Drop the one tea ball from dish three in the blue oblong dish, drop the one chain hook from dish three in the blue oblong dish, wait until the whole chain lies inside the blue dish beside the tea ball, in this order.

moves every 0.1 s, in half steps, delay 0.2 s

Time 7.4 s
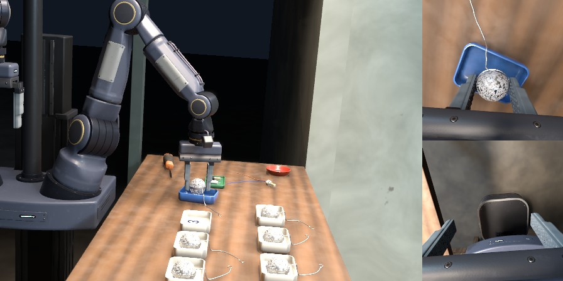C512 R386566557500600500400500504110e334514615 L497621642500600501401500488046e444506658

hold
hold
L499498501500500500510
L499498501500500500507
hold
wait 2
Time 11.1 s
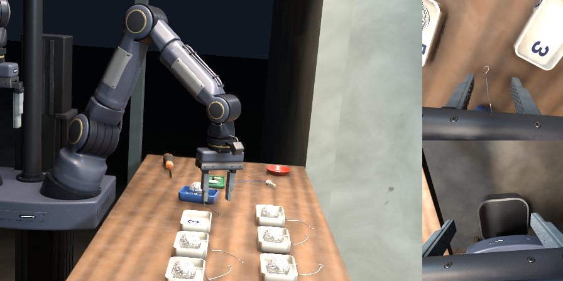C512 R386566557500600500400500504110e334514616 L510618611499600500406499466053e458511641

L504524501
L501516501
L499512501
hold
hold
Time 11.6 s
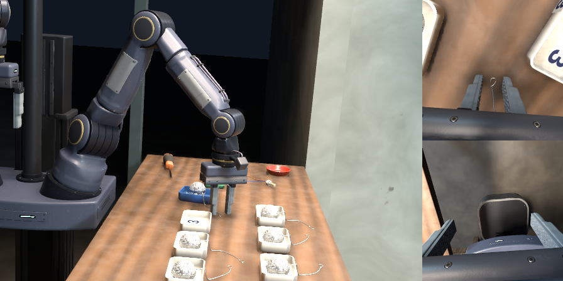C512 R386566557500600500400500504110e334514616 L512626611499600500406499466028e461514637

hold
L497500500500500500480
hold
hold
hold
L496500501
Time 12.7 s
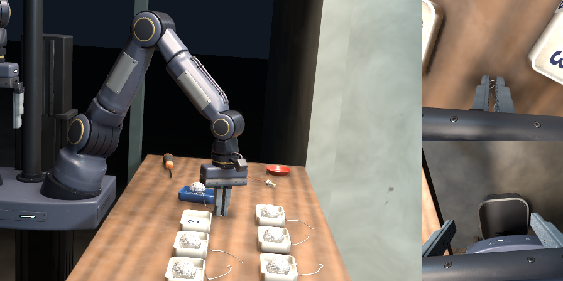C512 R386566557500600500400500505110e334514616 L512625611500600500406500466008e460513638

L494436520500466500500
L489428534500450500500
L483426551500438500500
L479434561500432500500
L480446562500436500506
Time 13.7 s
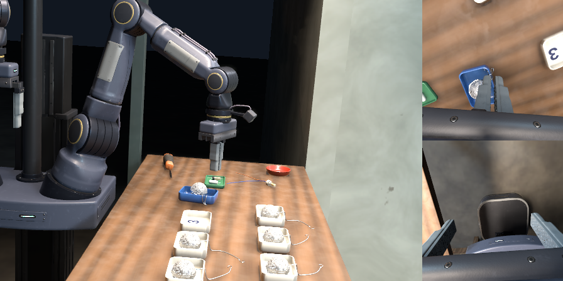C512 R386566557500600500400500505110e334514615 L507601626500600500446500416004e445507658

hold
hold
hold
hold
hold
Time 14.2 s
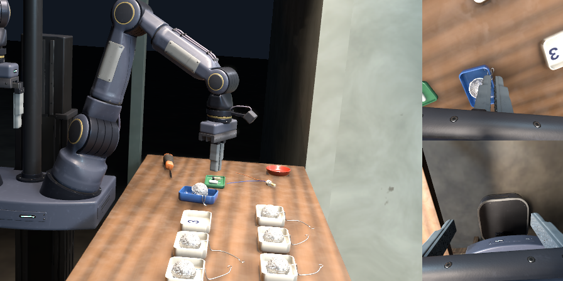C512 R386566557500600500400500504110e334514616 L507601626500600500446500416004e445507658

hold
hold
hold
hold
hold
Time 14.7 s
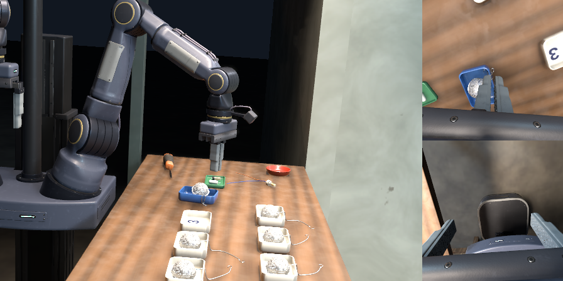C512 R386566557500600500400500504110e334514616 L507601626500600500446500416004e445507658

hold
hold
hold
hold
L493510501500470500523
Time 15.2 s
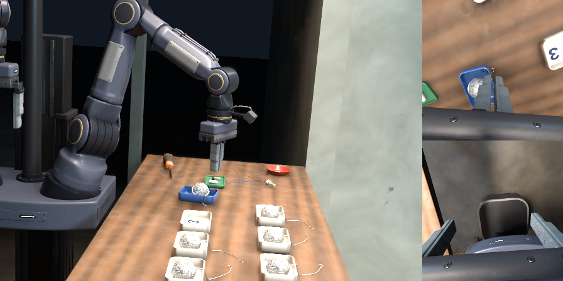C512 R386566557500600500400500504110e334514616 L507601626500600500446500416004e445507658

L490522501499440499500
L487524501499426499500
L489520503500424500500
L490518501500422500500
L492518500500422500500
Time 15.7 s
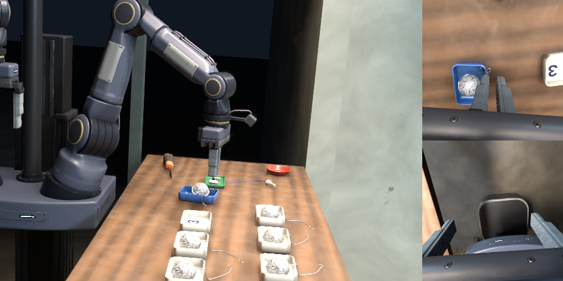C512 R386566557500600500400500504110e334514616 L506605626500600500486500401024e445507657

L492516500500424500500
L490516501500422500500
L492516503499424499500
L493518501499422499500
L493520501500422500500
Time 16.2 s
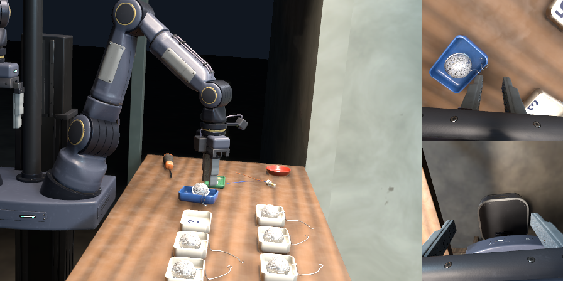C512 R386566557500600500400500504110e334514616 L504610626500600500556500417027e446507655

L493522501500424500500
L496526501500432500500
L496526501500448500500
L497516503500470500500
hold
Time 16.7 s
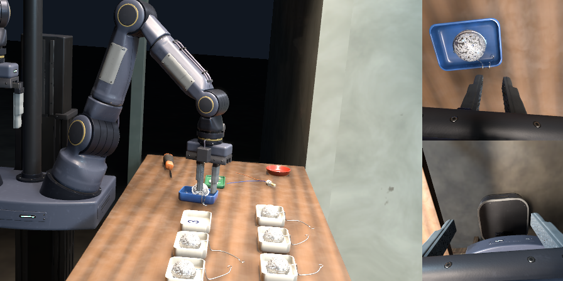C512 R386566557500600500400500504110e334514616 L502617626500600501595500470027e449508652

L499498501
hold
hold
hold
L497512506499500499500
L496526507
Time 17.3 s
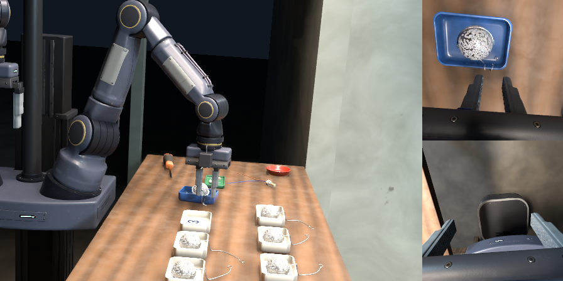C512 R386566557500600500400500504110e334514616 L502618626500600501598500478027e450508651

L497528506
L497524503
L497518503
L499512501
L499506501
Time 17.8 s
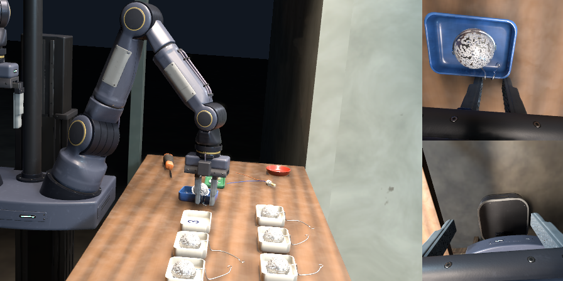C512 R386566557500600500400500504110e334514616 L502625627500600500598500478027e453509648

hold
L499500501
hold
L499500501500500500472
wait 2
L499500501499500499500
hold
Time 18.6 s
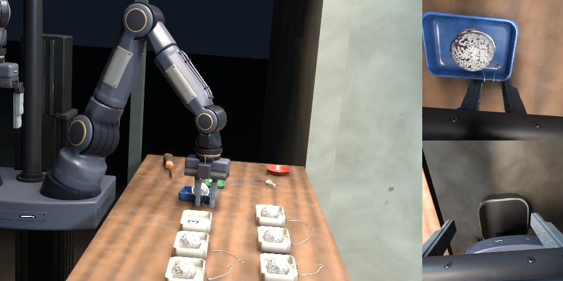C512 R386566557500600500400500504110e334514615 L502626627500600500598500478024e454509647

hold
L501498501
L500486503
L499472501499498501500
L497458500499494501500
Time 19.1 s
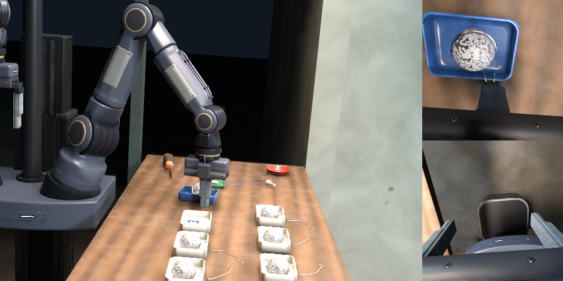C512 R386566557500600500400500504110e334514615 L502626627500600500598500478000e453509648

L499448501500486500500
L501452507500466500500
L504456513500446500500
L509466520500436500500
L513472524500436500500
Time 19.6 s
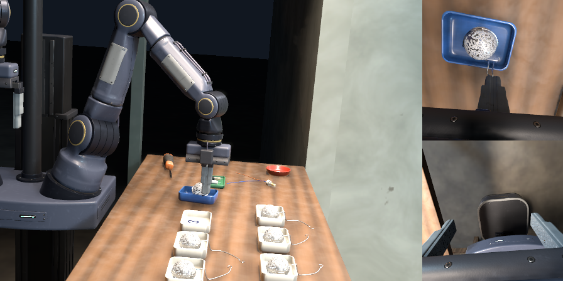C512 R386566557500600500400500504110e334514616 L502615627500600499600500497000e446507654

L514480528500446500500
L514484528500456500500
L507492518500476500500
L501496507500492500500
hold
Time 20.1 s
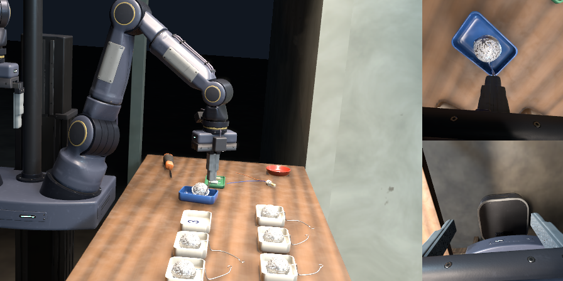C512 R386566557500600500400500504110e334514616 L506609633500600499589500545000e444506655

hold
hold
hold
L497514503
L499530504
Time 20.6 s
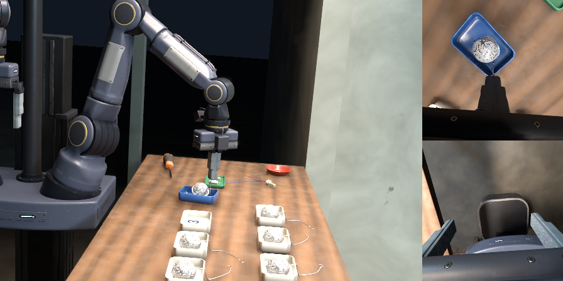C512 R386566557500600500400500504110e334514616 L506609634500600499589500546000e444506655

L500536503503500500500
L499534501
L496528501
L497520503499500499500
L499510501
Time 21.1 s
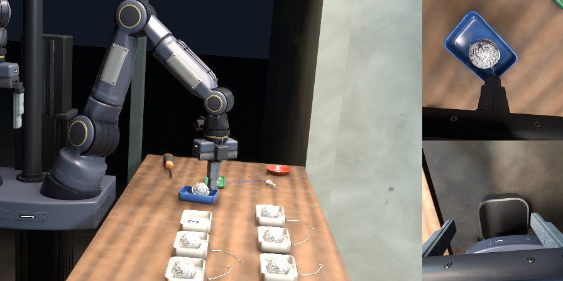C512 R386566557500600500400500504110e334514616 L506617634500600501589500546000e449508651

hold
hold
hold
L499498501500500500514
hold
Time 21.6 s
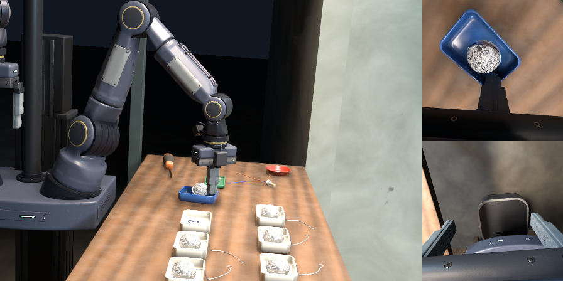C512 R386566557500600500400500504110e334514616 L506619634500600500589500546000e450508651

hold
hold
hold
hold
hold
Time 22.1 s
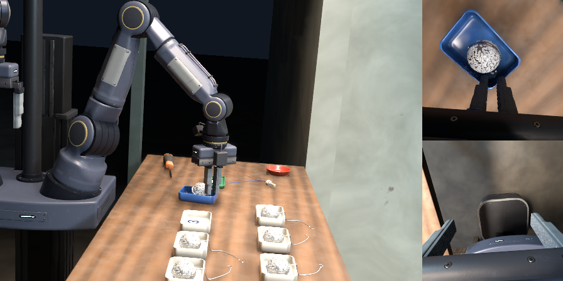C512 R386566557500600500400500504110e334514616 L506619634500600500589500546014e450508651

L497488503
L499472501
L499450501
L499432501
L501418499
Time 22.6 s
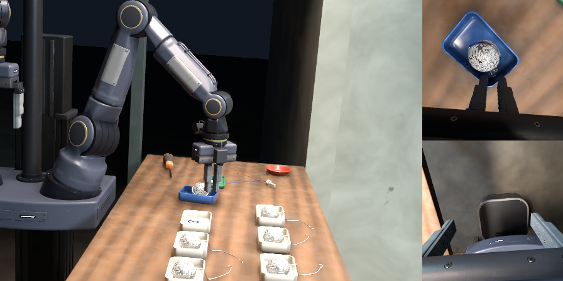C512 R386566557500600500400500504110e334514616 L506615634500600501589500546014e447507653

L504410493
L504418490
L504440490
L504464493499500501500
hold
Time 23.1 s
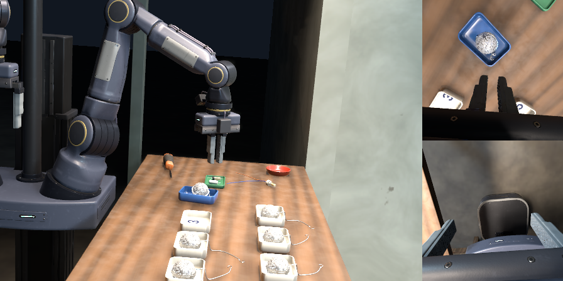C512 R386566557500600500400500504110e334514615 L507594632500600500589499546014e440505660

L499496501
hold
hold
hold
hold
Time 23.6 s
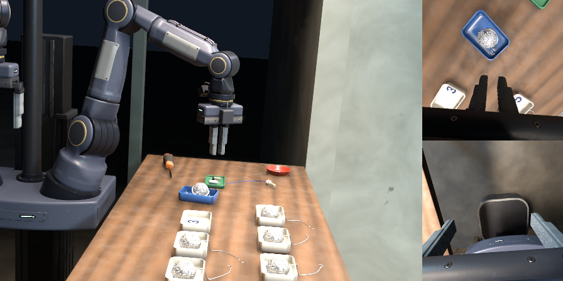C512 R386566557500600500400500504110e334514616 L508591631500600500589500546014e440505660

hold
hold
hold
hold
hold
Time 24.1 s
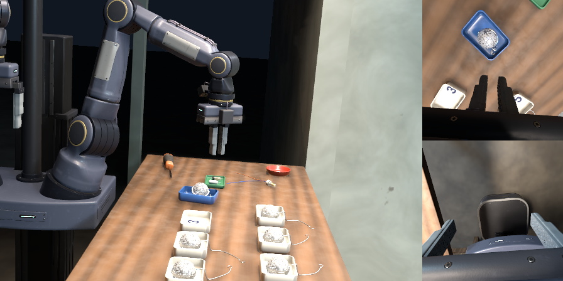C512 R386566557500600500400500504110e334514616 L508591631500600500589500546014e440505660

hold
hold
hold
hold
hold
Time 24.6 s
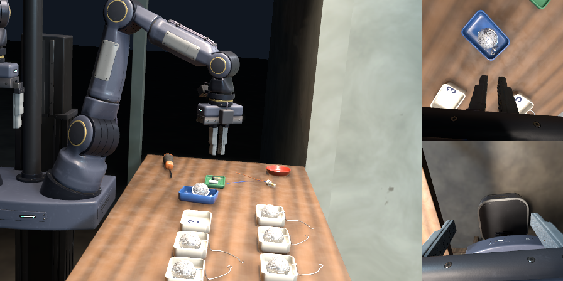C512 R386566557500600500400500504110e334514616 L508591631500600500589500546014e440505660

hold
hold
hold
hold
hold
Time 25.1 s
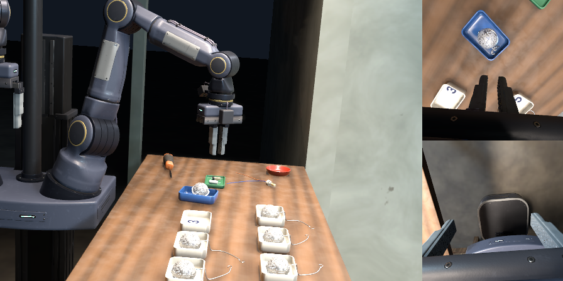C512 R386566557500600500400500504110e334514616 L508591631500600500589500546014e440505660

hold
hold
hold
hold
hold
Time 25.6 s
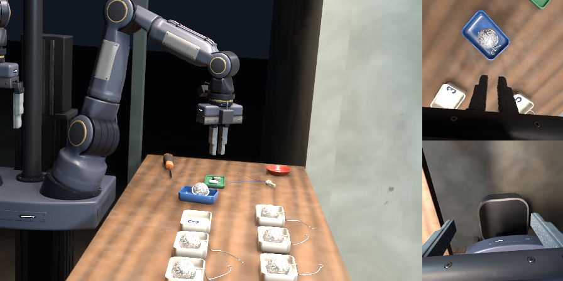C512 R386566557500600500400500504110e334514616 L508591631500600500589500546014e440505660

hold
hold
hold
hold
hold
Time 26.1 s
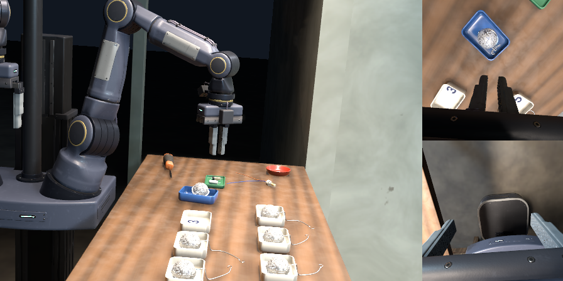C512 R386566557500600500400500504110e334514616 L508591631500600500589500546014e440505660

hold
hold
hold
hold
hold
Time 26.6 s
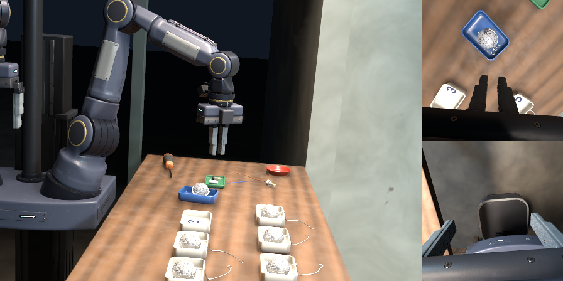C512 R386566557500600500400500504110e334514616 L508591631500600500589500546014e440505660

hold
hold
hold
hold
hold
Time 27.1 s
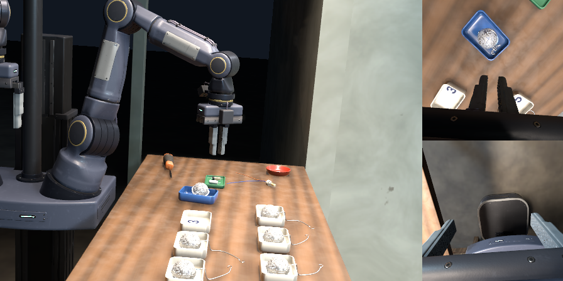C512 R386566557500600500400500504110e334514616 L508591631500600500589500546014e440505660

hold
hold
hold
hold
hold
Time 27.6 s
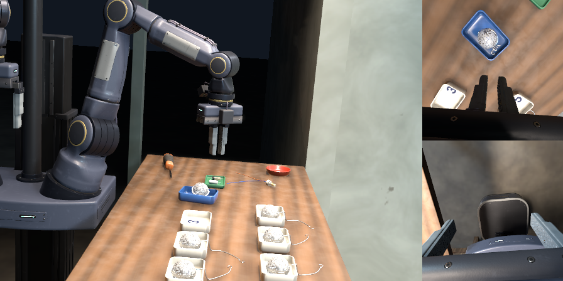C512 R386566557500600500400500504110e334514616 L508591631500600500589500546014e440505660

done
